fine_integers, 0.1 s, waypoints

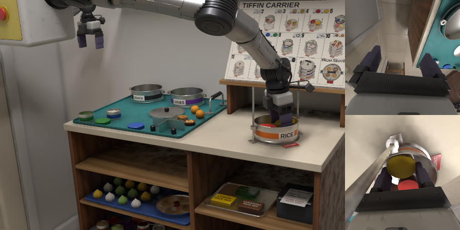R 474 -624 52, 11 -7 -99, -63 -78 -1, 58. L 559 300 238, 0 0 -100, 0 -100 0, 94. Base. Camera -860 -1215 532, 76 58 -29, 60 -80 -5
47419,-62433,5190,29231,-10387,1977,5774,55874,29963,23828,31408,8,-10,9400,0,0,0

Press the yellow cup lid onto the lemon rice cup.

47462,-62469,5183,29499,-10483,674,4805,55858,29991,23802,31407,9,-7,9400,-43,-6,0
